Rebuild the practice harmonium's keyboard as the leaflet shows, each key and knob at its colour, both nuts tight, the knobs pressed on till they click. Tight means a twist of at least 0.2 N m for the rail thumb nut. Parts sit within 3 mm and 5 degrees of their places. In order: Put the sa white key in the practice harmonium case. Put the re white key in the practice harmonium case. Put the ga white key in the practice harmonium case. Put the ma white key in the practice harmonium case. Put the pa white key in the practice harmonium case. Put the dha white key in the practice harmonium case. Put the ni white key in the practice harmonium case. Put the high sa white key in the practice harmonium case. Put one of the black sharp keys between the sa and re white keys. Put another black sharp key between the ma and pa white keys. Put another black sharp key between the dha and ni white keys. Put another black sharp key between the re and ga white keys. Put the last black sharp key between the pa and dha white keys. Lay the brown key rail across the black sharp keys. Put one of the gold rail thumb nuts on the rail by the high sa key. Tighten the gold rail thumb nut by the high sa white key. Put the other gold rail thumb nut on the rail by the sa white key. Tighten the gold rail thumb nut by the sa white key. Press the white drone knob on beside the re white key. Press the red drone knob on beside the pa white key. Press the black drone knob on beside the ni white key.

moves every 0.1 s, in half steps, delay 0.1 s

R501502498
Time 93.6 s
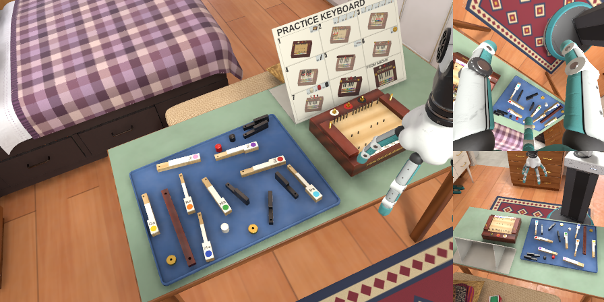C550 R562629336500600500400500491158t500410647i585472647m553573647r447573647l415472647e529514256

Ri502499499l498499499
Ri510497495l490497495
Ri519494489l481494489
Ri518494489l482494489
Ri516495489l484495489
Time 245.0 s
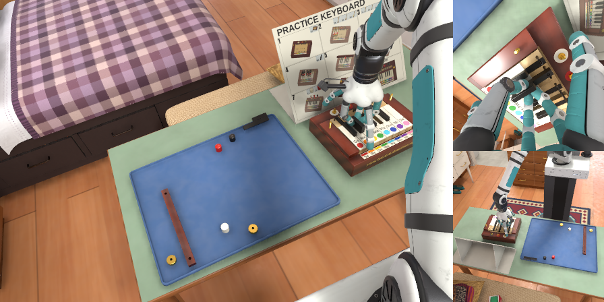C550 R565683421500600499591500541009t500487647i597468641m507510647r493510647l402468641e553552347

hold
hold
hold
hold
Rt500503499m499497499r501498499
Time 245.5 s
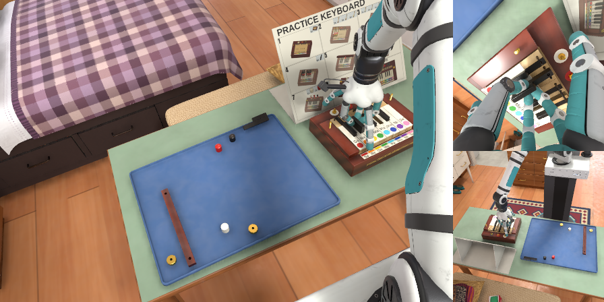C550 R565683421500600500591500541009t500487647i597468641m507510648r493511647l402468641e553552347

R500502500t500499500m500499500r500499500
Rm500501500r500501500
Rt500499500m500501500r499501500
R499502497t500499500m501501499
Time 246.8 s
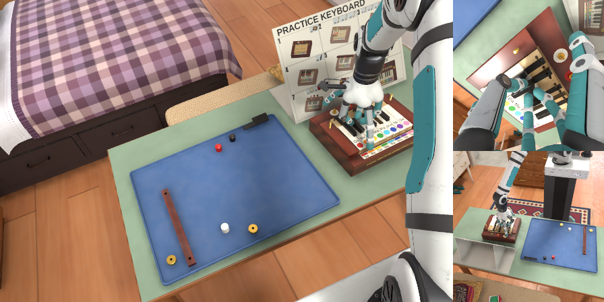C550 R565683421500600500591500541017t500484645i597468641m510514647r490514647l402468641e553552347

R497492497
R497490497t500493504
R499492497
hold
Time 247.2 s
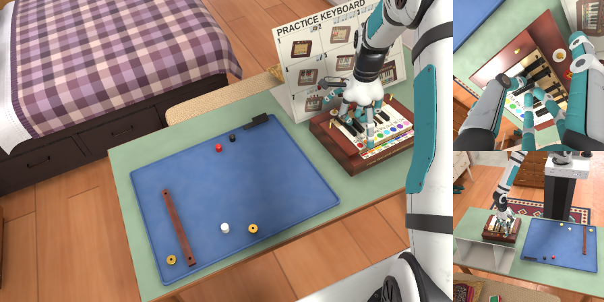C550 R565681421500600500591500541021t500479648i597468641m510514647r490514647l402468641e553551346

Rt500501500i504499498m500501500l496499498
R501500498t500504499i506498496l494498496
Rt500505498
Rt500504498i508497494m500499500l493498495
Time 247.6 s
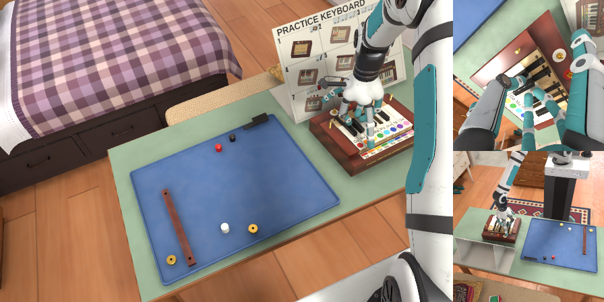C550 R565681421500600500591500541020t500481648i602467638m510515647r490514647l398467638e553551346

R495498496i508497494l492497494
R488492491i508498494l493497494
R484494487i506498495l495498495
R485502488
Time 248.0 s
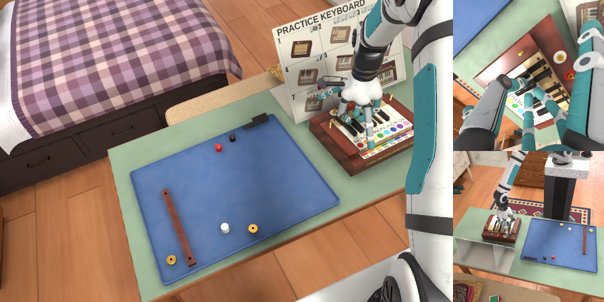C550 R563680419500600500591500541018t500483647i610464631m510514647r490514647l391464633e552549345

R492508493l496499496
R497512497l498499498
R499512497
Rl497499498
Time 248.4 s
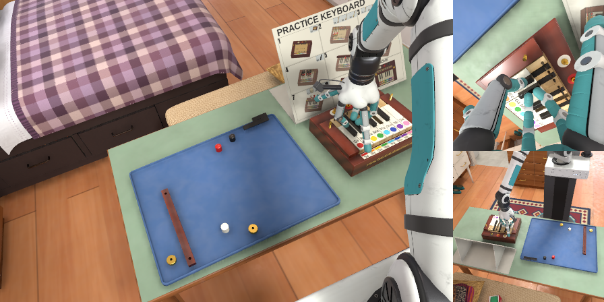C550 R562682419500600500591500541018t500483647i612463630m510513647r490514647l391464633e552549346

Rl496499496
hold
hold
R499484497t500499500m501502500r499501500
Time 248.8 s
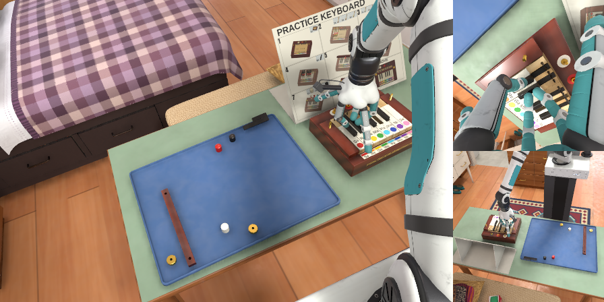C550 R562682419500600500591500541017t500483647i612463630m510513647r490514647l388463629e552550346

R494464500500496500500
R474450511500480500500
R447452525498460499500
R419464537497442497500
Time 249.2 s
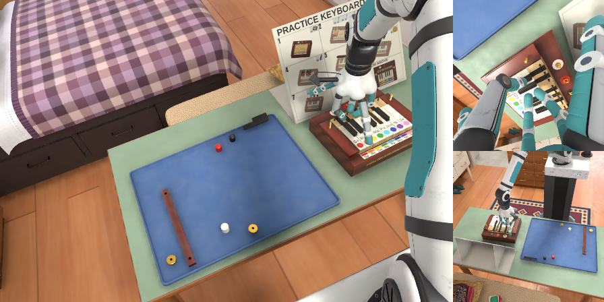C550 R555672422500600499583500555020t500482647i612463630m511515647r490514647l387463629e548546343

R400480547495430496500
R394498551495424496500
R392510550497422497500
R394520546500424496500
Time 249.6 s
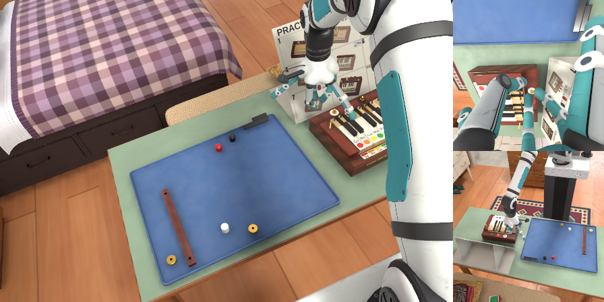C550 R532671433505600497540501592020t500482647i612463630m511515647r490515647l387463629e536554349

R396528545500426496500
R401540545501428496500
R408548543501432496500
R424550535501444496500
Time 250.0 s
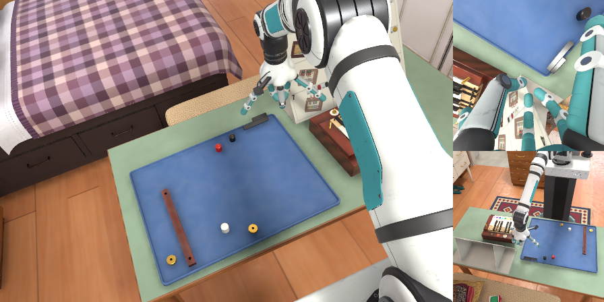C550 R510679443509600501486501599020t500482647i612463630m511515647r490515647l387463629e524569354

R443548525503458499500
R468542515502476501500
R487534506502490501500
R500520500
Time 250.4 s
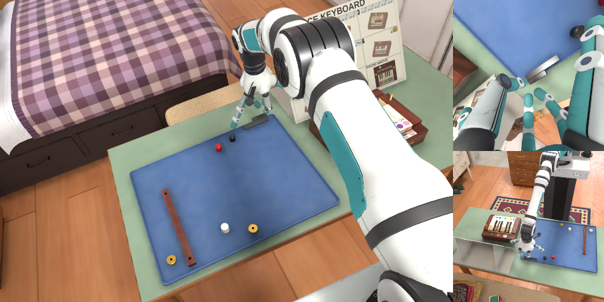C550 R502688447510599503465501594020t500482647i612463630m511515647r490515647l387463629e519581356

hold
R503502499
hold
R499502497t500498500m501501500r499501500
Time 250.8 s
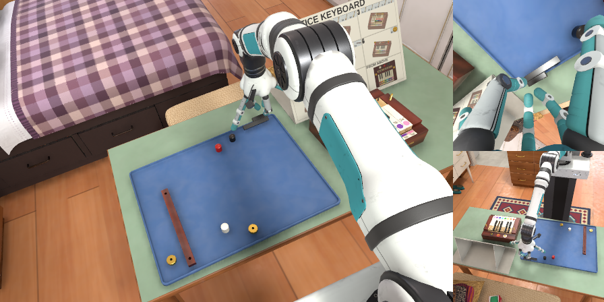C550 R502689447510599504465500594020t500482647i612463630m511515647r490515647l387463629e519582356

R493502497499504502500t500495500m503504500r497504500
R486504497497506503500t500492500m505506500r495507500
R484506498496506505500t500490500m506508500r493509500
R482504497496506505500t500491500m505507500r494508500
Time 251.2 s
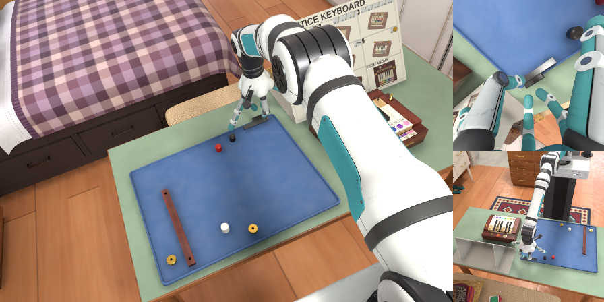C550 R499690447508600501468501595034t500474647i612463630m515520647r486520646l387463629e518584357

R482504497496506505500m504505500
R483506495496506505500m502503500
R482506497496506505500
R482506497496506505500
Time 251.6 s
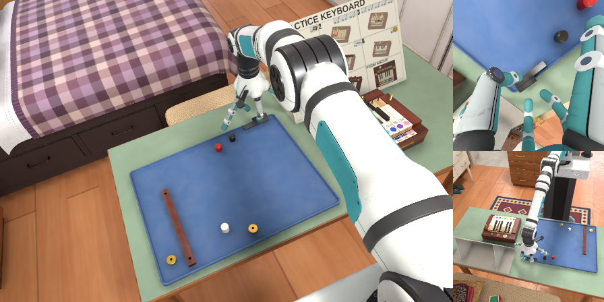C550 R495691446504600498473503596046t500469647i612463630m518525647r482525647l387463629e518589357

R484506498496506505500
R486510497497504503500
R491518496499504502500
R495526496
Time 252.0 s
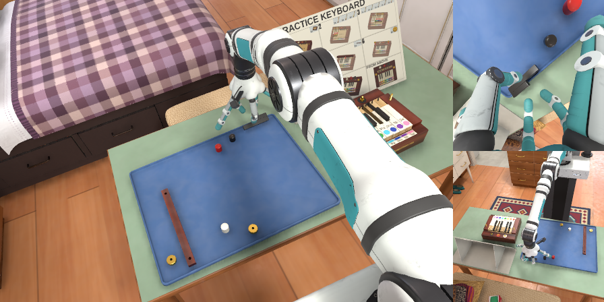C550 R491693446502600495476505597046t500469647i612463630m518525647r482525647l387463629e517594357

R500526500
R501528498499500502500
R501528498
R503526499
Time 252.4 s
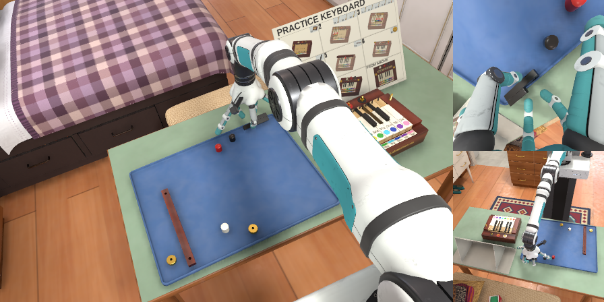C550 R491699446501600495477505597046t500469647i612463630m518525647r482525647l387463629e517601357

R503514499
hold
R501500498
hold
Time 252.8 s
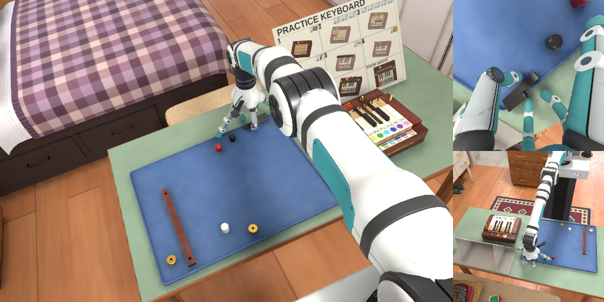C550 R491701446501600495477505597046t500469647i612463630m518525647r482525647l387463629e517602357

hold
R502500494
R504500491
R504498489
R504496489
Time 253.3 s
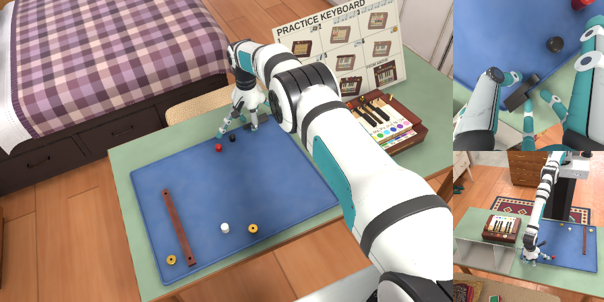C550 R491701444501600495477505597046t500469647i612463630m518525647r482525647l387463629e517598358

R506494491
R506494491
R504494491
R504494491
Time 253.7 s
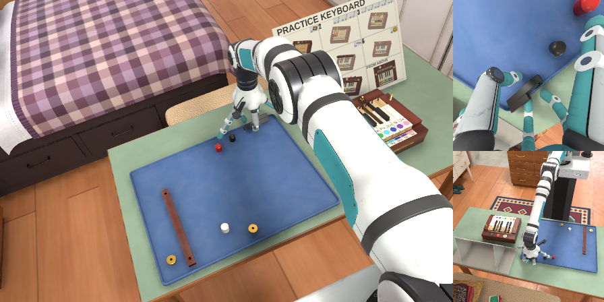C550 R492699443501600495477505597046t500469647i612463630m518525647r482526647l387463629e517593357

R504494491
R505496487r500498500
R505496487
R507494488r500494499
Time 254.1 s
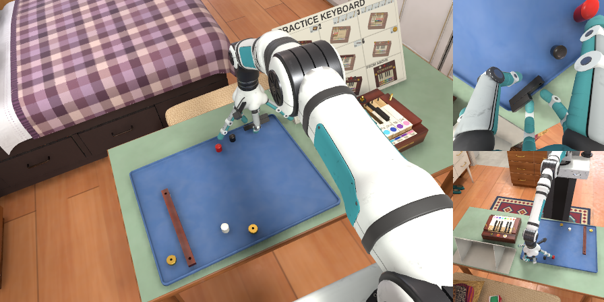C550 R493698441501600495477505597048t500469647i612463630m518525647r481529648l387463629e517589357

R505490493
R500482500r501499499
R500474500502500501500
R500466500506500500500
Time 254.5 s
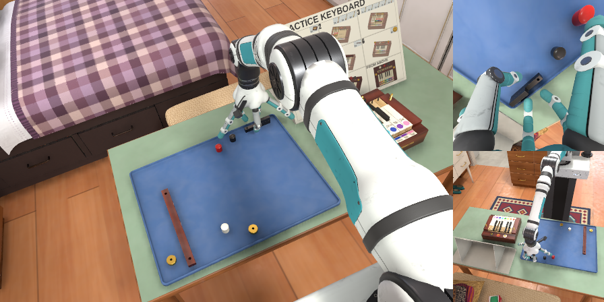C550 R493694441501600496477504597046t500469647i612463630m518525647r482524646l387463629e517584357

R500462500508500501500
R501468498506500502500
R501482498
hold
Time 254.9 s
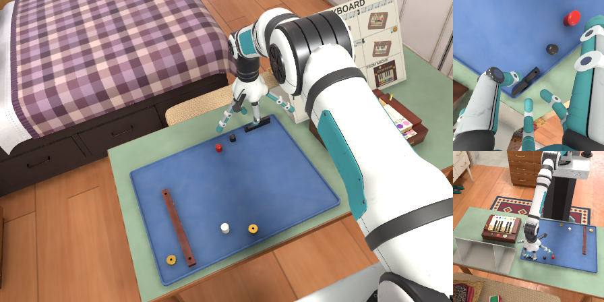C550 R493688441500600500477500597046t500469647i612463630m518525647r482525646l387463629e518576355

hold
hold
R506504502501496498500t500502500m499499500r500499500
R509506504501492496500t500506500m497496500r502497500
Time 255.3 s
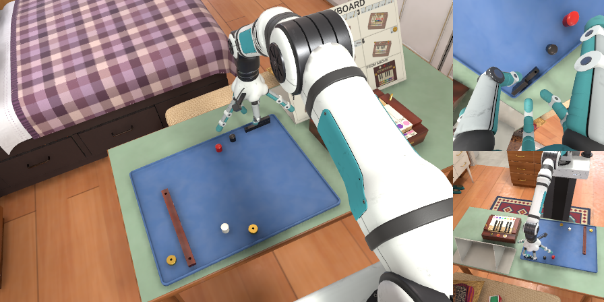C550 R493688441500600500475500597046t500469647i612463630m518525647r482525646l387463629e518577355

R509508504502490494500t500509500m495493500r505494500
R509508504502488494500t500511500m494491500r506492500
R509508504502488494500t500506500m497496500r506492500
R509508504502490494500t500505500m497495500r503496500
